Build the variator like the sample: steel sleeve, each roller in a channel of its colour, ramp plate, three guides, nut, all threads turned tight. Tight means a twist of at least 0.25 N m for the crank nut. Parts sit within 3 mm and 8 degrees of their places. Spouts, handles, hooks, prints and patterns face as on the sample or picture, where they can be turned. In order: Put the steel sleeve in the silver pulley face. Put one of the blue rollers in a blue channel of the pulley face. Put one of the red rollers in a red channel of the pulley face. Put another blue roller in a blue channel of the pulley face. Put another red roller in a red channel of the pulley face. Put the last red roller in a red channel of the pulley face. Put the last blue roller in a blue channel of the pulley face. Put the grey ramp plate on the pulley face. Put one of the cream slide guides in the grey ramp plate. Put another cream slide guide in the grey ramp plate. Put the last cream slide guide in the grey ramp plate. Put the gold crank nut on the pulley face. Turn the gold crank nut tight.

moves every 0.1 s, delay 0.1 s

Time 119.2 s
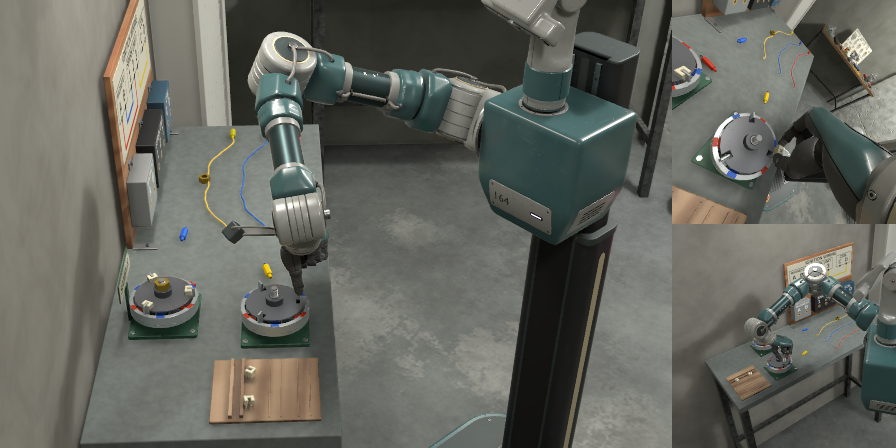C534 R490747571508600500494500600003t515533624i516559626m507545563r490542557l479541551e483673619

hold
hold
R501501499501502500500
R501504499502503500500
R502506499502502499500
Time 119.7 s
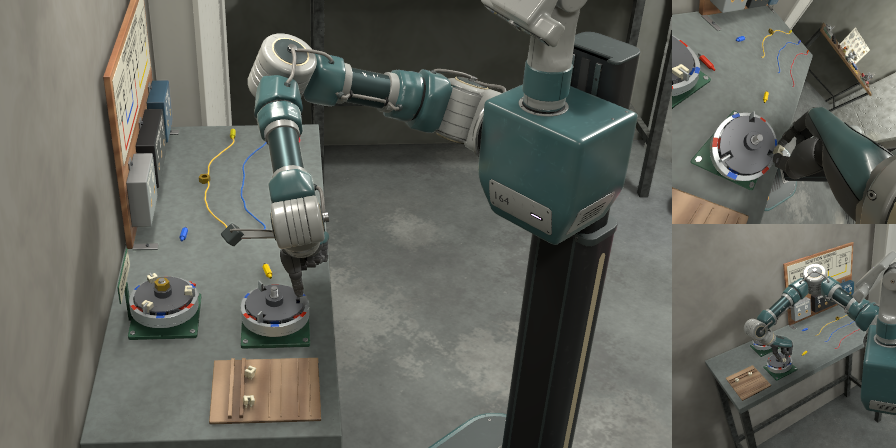C534 R490748570508600501496499600003t515533624i516559626m507545563r490543556l478542551e483673619

R502505500500501498500
R501505502494501497500
R501504503490501497500
R501504502493501498500
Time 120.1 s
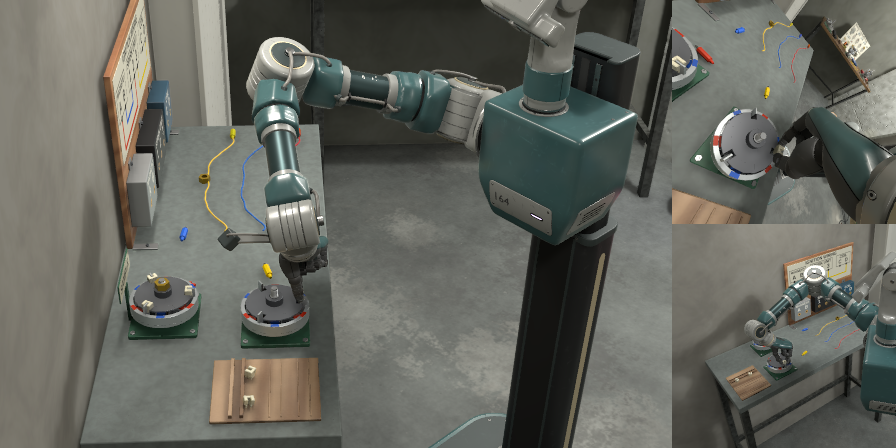C534 R490751571512599495498505600003t515533624i516559626m507545563r490543556l478542551e482675622

R502505500499500500500
R503505498505499506500
R504504497509499511500e507494476
R504502498507500509500
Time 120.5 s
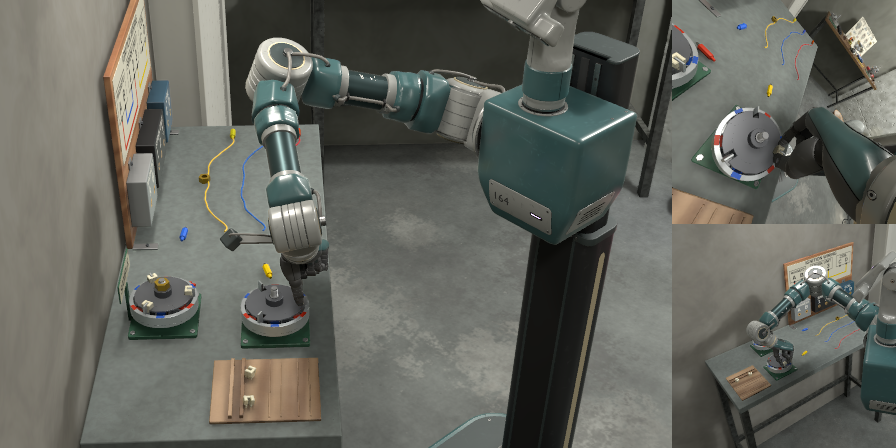C534 R490753570507600498497502600003t515533624i516559626m507545563r490543556l478542551e482676621

hold
hold
hold
hold
